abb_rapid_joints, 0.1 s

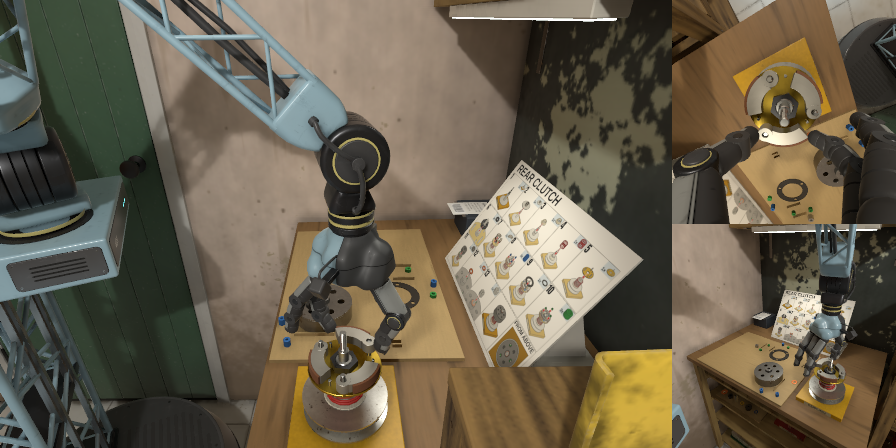R joints 74 37 42 112 -35 44 -140, 514 -403 150, 1 0 -100, -62 78 0, 65, tips 0 -45 176, 30 94 176, 0 43 178, -30 95 176. Torso joints 530. Camera 329 -831 570, 31 83 -46, 93 -37 -4
MoveAbsJ [74.4,36.9,42.1,111.9,-34.9,44.2,-140.4], vmax, fine, tool0;
g_MoveTo 65.3;
Set_thumb [0.0,-45.5,176.0];
Set_index [30.3,94.2,175.9];
Set_middle [0.0,43.1,177.9];
Set_ring [-30.3,94.8,176.1];
Set_torso [530.1];

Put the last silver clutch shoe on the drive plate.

MoveAbsJ [74.0,37.2,41.8,112.0,-35.3,43.7,-140.1], vmax, fine, tool0;
g_MoveTo 50.7;
Set_thumb [0.0,-30.6,173.8];
Set_index [30.3,94.3,175.9];
Set_middle [0.0,21.3,173.1];
Set_ring [-30.3,94.5,176.2];
